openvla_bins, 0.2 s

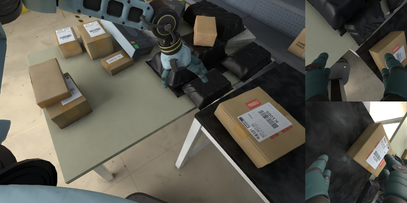R 546 94 444, -49 36 80, -81 -52 -27, 112, tips 18 -66 131, 19 66 131, -19 66 131, -19 -66 131. L 104 -78 554, 39 51 77, 92 -11 -39, 112, tips 19 66 131, 19 -65 132, -19 -66 131, -19 66 131. Camera 600, 0 -57 -82

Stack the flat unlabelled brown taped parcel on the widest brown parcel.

136 131 121 128 128 128 255 128 128 128 128 128 128 128 128 128 128 128 128 91 120 127 135 112 122 255 128 128 128 128 128 128 128 128 128 128 128 128
